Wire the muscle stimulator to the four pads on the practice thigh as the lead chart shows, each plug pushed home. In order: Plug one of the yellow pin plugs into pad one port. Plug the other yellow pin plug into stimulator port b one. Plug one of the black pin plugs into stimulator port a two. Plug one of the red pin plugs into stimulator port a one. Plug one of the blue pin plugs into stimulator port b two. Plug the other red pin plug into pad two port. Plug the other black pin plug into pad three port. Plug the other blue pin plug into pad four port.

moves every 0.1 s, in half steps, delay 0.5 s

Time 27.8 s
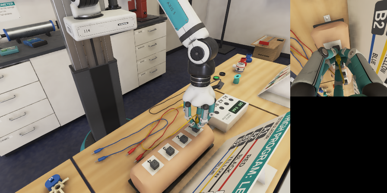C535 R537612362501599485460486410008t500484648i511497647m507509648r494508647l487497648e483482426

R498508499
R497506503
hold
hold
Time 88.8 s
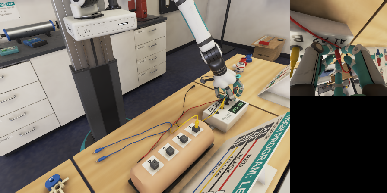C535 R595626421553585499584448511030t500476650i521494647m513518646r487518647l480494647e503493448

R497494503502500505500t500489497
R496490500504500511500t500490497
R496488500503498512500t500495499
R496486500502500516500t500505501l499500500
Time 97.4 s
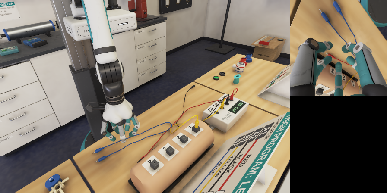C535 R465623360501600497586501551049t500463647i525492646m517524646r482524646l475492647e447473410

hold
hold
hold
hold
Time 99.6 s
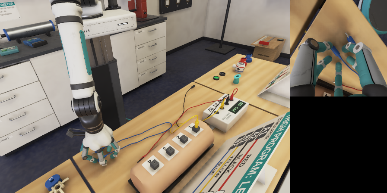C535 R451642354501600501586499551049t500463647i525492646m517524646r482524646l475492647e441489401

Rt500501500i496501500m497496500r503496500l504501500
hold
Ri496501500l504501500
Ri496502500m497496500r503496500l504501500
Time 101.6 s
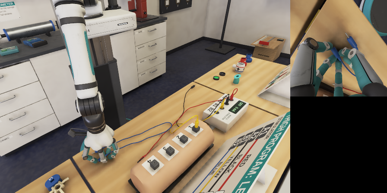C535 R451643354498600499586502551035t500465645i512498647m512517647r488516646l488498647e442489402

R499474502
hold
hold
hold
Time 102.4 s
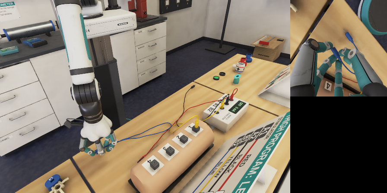C535 R451632354498600499586502551036t500464647i512497647m512517647r488516646l488497647e442480405

Rt500509500i493499497m497496500r503496500l507499497
hold
Rt500509500m498496500r503496500
hold
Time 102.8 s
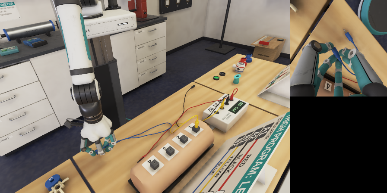C535 R451632354498600499586502551027t500468649i512498647m510513647r491513647l488498647e442480405

hold
Rt500517493m496494498r503495498
Rt500518492m496494497r503495497l507501497
Rt500514493i493501496m496495497
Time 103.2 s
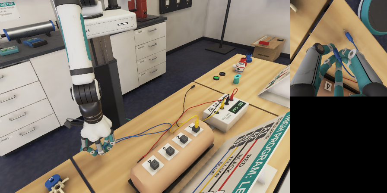C535 R451632354498600499586502551022t500471651i512498647m508512648r493511648l488498647e442480405

Rt500505497i491501495l508502495
Rt500504498i491501495l509502495
Rt500503499i491502496
hold
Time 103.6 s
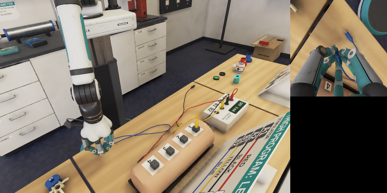C535 R451632354498600499586502551010t500484648i512497648m507509648r494509648l488497648e442480405

hold
hold
R504476506
R511452516
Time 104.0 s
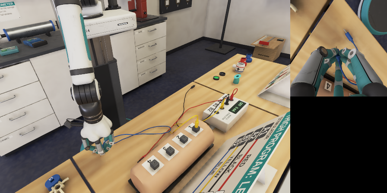C535 R451632354498600499586502551010t500484648i512498647m506509648r493509648l488497647e442480405

R531444538501498498500
R553450559502496496500
R570464575500494496500
R578478585498492495500
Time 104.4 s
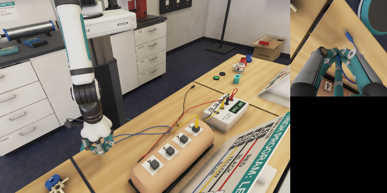C535 R452628355498600498586502551010t500484648i512498648m506509648r493509648l488497647e442479406

R588486583498492495500
R595488577498492495500
R601488569499494493500
R604488562500494491500
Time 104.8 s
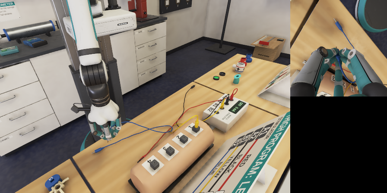C535 R462619366500600498585501553010t500484648i512498648m506509648r493509648l488497647e447467414

R607488554500496491500
R610488549500498491500
R611488545500498489500
R611488541503498488500
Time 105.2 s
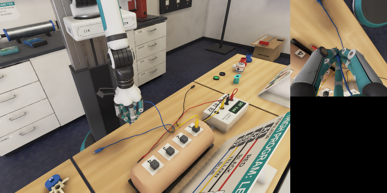C535 R486617385505600496581498558010t500484648i512498648m506509648r493509648l488497647e460462423

R614488533503500488500
R617488528505502489500
R618488520509502489500
R615488512511502490500
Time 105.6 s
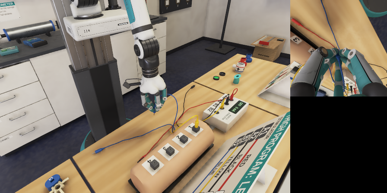C535 R508615394510599496580494560010t500484648i512498648m506509648r493509648l488497647e472461432

R607488502513502490500
R597490493514502493500
R587494491514500493500
R577500490514500493500
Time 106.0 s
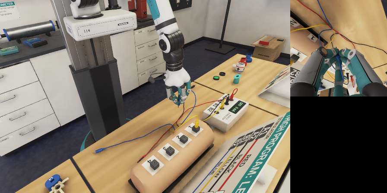C535 R535612401518598499580486559010t500484648i512498648m506509648r493509648l488497647e481465437

R563508491511500494500
R549514493509500495500
R533522495504500495500
R519526497502500496500
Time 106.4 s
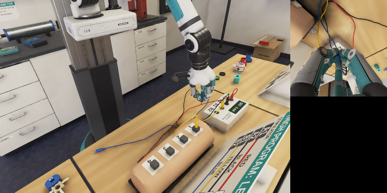C535 R558611400522597509579477556010t500484648i512498648m506509648r493509648l488497647e488475437

R506516501
hold
hold
R496498498
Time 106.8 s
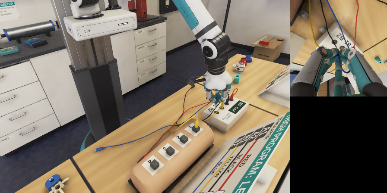C535 R570616399525596516579471554010t500484648i512498648m506509648r493509648l488497647e493486435

hold
R497498501
hold
R497500501
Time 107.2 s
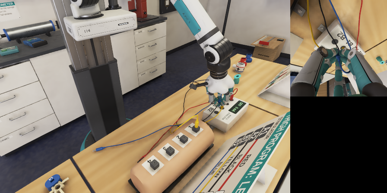C535 R571617399525595516578470554010t500484648i512498648m506509648r493509648l488497647e493489434

R496504498502500501500
R496504498
hold
hold
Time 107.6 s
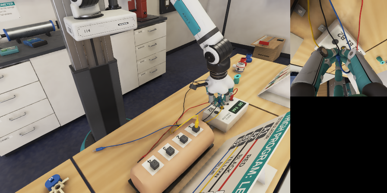C535 R571617399525595516578470554010t500484648i512498648m506509648r493509648l488497647e493489434

hold
hold
hold
R496498500
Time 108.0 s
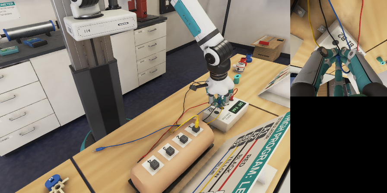C535 R571618398525595517579470554010t500484648i512498648m506509648r494509648l488497647e494490434

hold
hold
hold
R497496503
R497496503499500502500
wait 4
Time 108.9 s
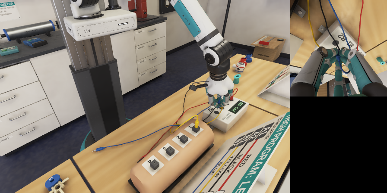C535 R570618399525595516579470554010t500484648i512498648m506509648r493509648l488497647e493490434

R497506501
R499514502
R499514502
R498510499
hold
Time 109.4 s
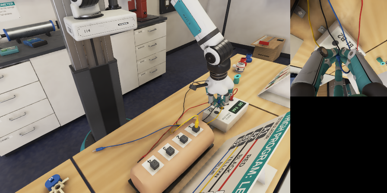C535 R570618399524596516579471554010t500484648i512498648m506509648r493509648l488497647e494490434

hold
hold
hold
R497500503501500498500
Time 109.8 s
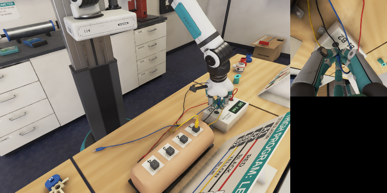C535 R571621399524596516579471554010t500484648i512498648m506509648r494509648l488497647e494492434

R495502502
R496504500
R497506501
R497506501
R497504501
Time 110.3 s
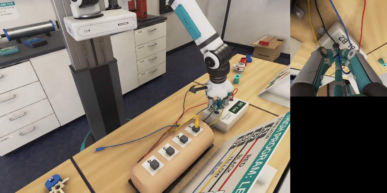C535 R570622399525596516579470554010t500484648i512498648m506509648r494509648l488497647e494493434

R497504501
R497504501
R497504501
hold
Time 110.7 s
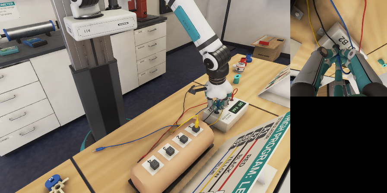C535 R570623399525595517579470554010t500484648i512498648m506509648r494509648l488497647e494494433

hold
hold
hold
hold
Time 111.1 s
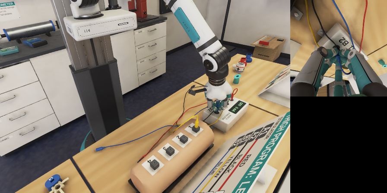C535 R570624399525595517579470554010t500484648i512498648m506510648r494509648l488498647e494494433

hold
hold
hold
hold
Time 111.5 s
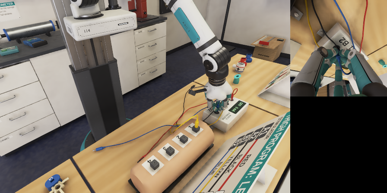C535 R570624399525595517579470554010t500484648i512498648m506510648r494509648l488498647e494495433

hold
hold
hold
hold
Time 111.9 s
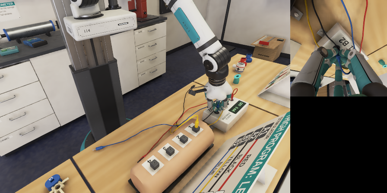C535 R570624399525595517579470554010t500484648i512498648m506510648r494509648l488498647e494495433

hold
hold
hold
R497506501
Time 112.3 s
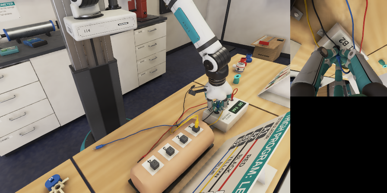C535 R570624399525595517579470554010t500484648i512498648m506510648r494509648l488498647e494495433

R497512501
R497514503
R497514503
R497516503
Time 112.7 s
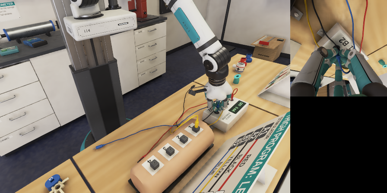C535 R570624399525595517579470554010t500484648i512498648m506510648r494509648l488498647e494495433

R497516503t500502499
R496512500m497494497r503494497
R493514501r505490495
R497514501r507487493
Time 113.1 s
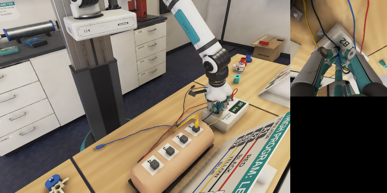C535 R570626399525595516578470554009t500485648i512498648m506510648r494510648l488498647e495496433

R499514502
R500512504r508485491
R499512506m497495497r508484489
R498510505
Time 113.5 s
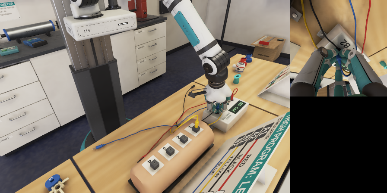C535 R570627398525595516579470554009t500486647i512499647m506510648r494510648l488498647e495497433

R494504504
R495502502r504495496
R495498502r505494494
Rr506492494
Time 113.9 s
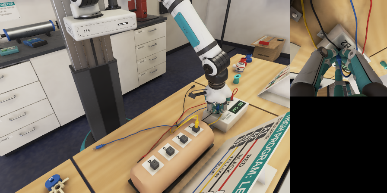C535 R571628399525595517579470554008t500485647i512498648m507509648r494508648l489497647e495498433

Rr507489492
Rr509486490
Rr509485489
hold
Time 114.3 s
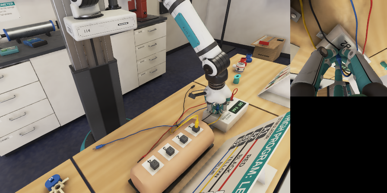C535 R570628399525595516579470554009t500485648i512498648m506510648r494509647l488497647e495498433

R497496503
R497494503
hold
hold
Rt500490500i508498501m505507501r495507501l492498501
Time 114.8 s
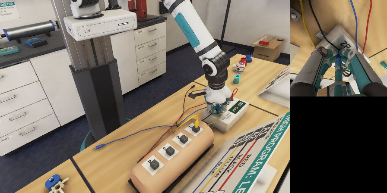C535 R570628399525595516579470554009t500485648i512497648m507509648r494508647l488497647e495498433

Rt500489498
R496494500t500489497i508498500l492498500
Rt500490498i508497500m505507500r495507500l492497500
Rt500501501i507497500m505507500r495507500l493497500
Rt500506502i505497500m505507500r495507500l495498500
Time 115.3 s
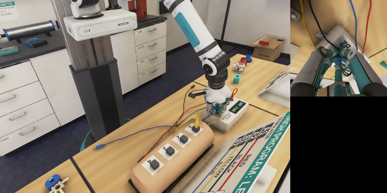C535 R570628399525595516579470554014t500481648i514496648m508511648r493509647l486496647e495497433

Rt500508501i503498499m505507499r495507499
Rt500507500r496507500
Rt500503500r497505500
hold
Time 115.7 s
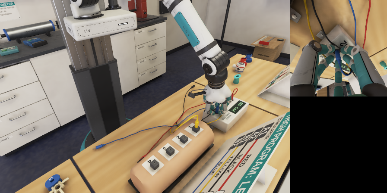C535 R570627399525595517579470554031t500471646i522494648m513517648r488516647l478493647e495497433

Rm501502500l499500499
hold
hold
R496474500
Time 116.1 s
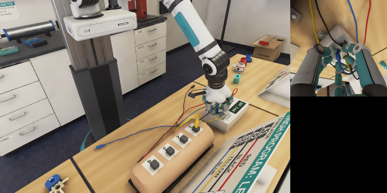C535 R570627399525595517579470554035t500480647i525492647m517523647r483523647l476492647e495497433

R492446499498496499500
R489420495496492500500
R489410495493484501500
R495420498483464503500
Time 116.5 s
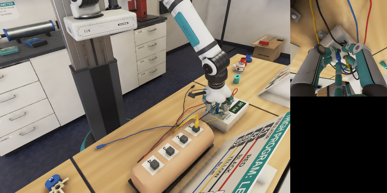C535 R570627399525595517579470554037t500480647i525492647m518524646r483524647l475492646e495497433

R492444499475448506500
R457480488475446513500
R415508475478454519500
R394520468486466522500
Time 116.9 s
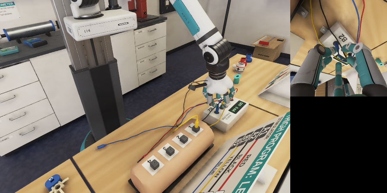C535 R568610398523596514573473563038t500480647i525492647m518525647r482524647l475492646e492484435

R388522467492476523500
R387524469495482522500
R388524467496486520500
R388524467498490519500
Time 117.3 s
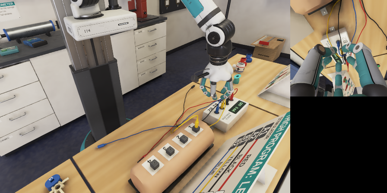C535 R559607395511599505548491587038t500480647i525492647m518525647r482524647l475492646e490477437

R388524467501490518500
R386524467501488518500
R387522465502484516500
R389520464503482512500
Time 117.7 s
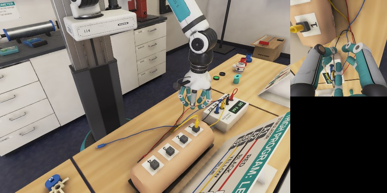C535 R531613386493600500533502594038t500480647i525492647m518525647r482524647l475492646e485474433

R387516463504478511500
R389510459508470508500
R397506456510464502500
R411510460510460498500
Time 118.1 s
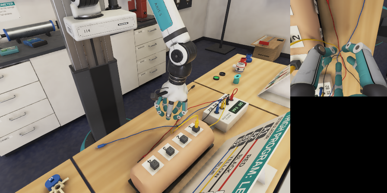C535 R506618379482598501522504597038t500480647i525492647m518525647r482524647l475492646e478475426

R428516466509460495500
R453528477506472496500
R475532487503486499500
R490522498
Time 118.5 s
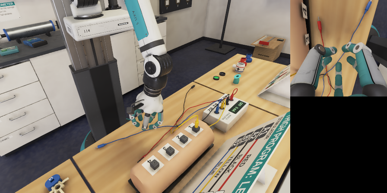C535 R485621371478597502502499600038t500480647i525492647m518525647r482524647l475492646e468475418

hold
hold
hold
Rl490496500
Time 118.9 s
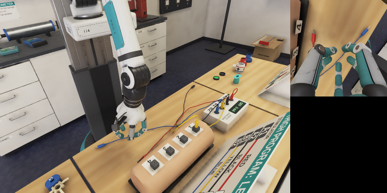C535 R474627365480598503480493598038t500480647i525492647m518525647r482524647l475492646e462479412

Rl488496502
Rl482494504
Rl482494503
Rl481494502
Rl481494501
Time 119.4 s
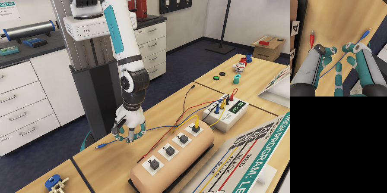C535 R474627365480598502480494598038t500480647i525492647m518525647r482524647l475492646e462480412

Rl481494500
Rl481494498
Rl481494497
Rl481494496
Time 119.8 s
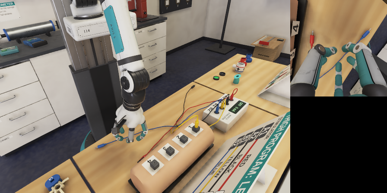C535 R474627365480598502480494598038t500480647i525492647m518525647r482524647l453485650e462480412

Rl485495496
Rl488496497
R496500498l491497497
R495508487500500496500l493498498
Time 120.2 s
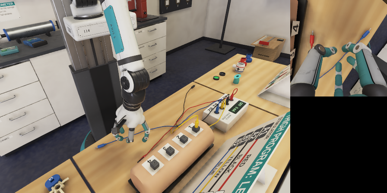C535 R474627365480598502480494598038t500480647i525492647m518525647r482524647l430478649e462480412

R494516475500502491500l495498498
R489524465499504488500
R488528462497506488500
R491530467497504488500
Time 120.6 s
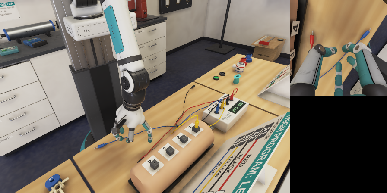C535 R474627365480598502480494598038t500480647i525492647m518525647r482524647l415473646e462480412

R493526477498502490500l499500500
R497522488499502493500
R497522497500502496500
R497518501
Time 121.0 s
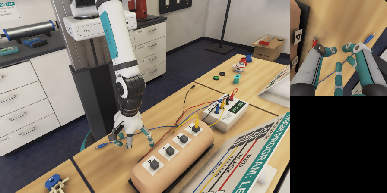C535 R473633358487599502483496598038t500480647i525492647m518525647r482524647l409470644e458485408

R497512503
R492504508
R485504513l502500501
R482502516l504501502
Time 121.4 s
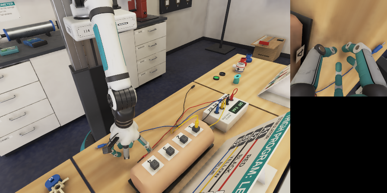C535 R472638354493600501484498599038t500480647i525492647m518525647r482524647l408470643e456491405

R482498516l502500501
R483496514l500500499
R480498515l499500500
R480498515
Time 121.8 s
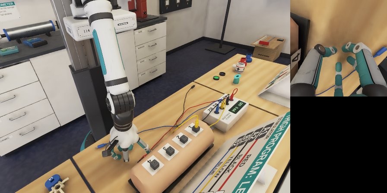C535 R470641356493600501484498599038t500480647i525492647m518525647r482524647l407470643e456491405

R481498513
R483498514l501501500
R482498516l502501500
R482500516l500501499
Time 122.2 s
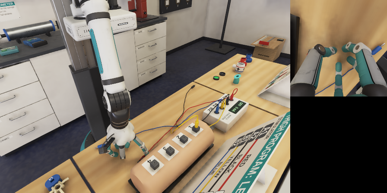C535 R467641358493600501484498599038t500480647i525492647m518525647r482524647l409470644e454489405

R480500515l501501500
R481498513
R484496512l502501501
R492484508l502500502
